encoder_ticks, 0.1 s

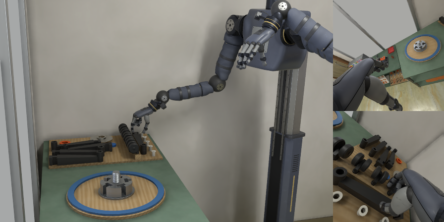R joints 5 15 11 73 16 -34 -2, 546 -420 92, 17 -4 -98, 95 -24 17, 28, tips 15 17 124, 15 76 125, 6 43 74, -10 40 66, -22 39 60. L joints 43 71 -13 130 72 -97 42, 440 330 553, 0 0 -100, -100 0 0, 96, tips 15 12 123, 21 -106 124, 4 -106 125, -13 -107 122, -28 -104 102. Torso joints 945. Base. Camera 1468 1517 796, -47 -84 -27, -87 49 2
2106,2223,2178,2876,2226,1658,2026,28,15,17,124,15,76,125,6,43,74,-10,40,66,-22,39,60,2540,2861,1895,3522,2862,950,2522,96,15,12,123,21,-106,124,4,-106,125,-13,-107,122,-28,-104,102,945,0,0,2048

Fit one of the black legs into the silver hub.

2111,2225,2173,2846,2234,1683,2019,28,15,17,124,15,77,125,6,43,75,-10,40,65,-20,39,60,2542,2859,1893,3522,2860,948,2522,96,15,12,123,21,-106,124,4,-106,125,-13,-107,122,-28,-104,102,945,0,0,2048
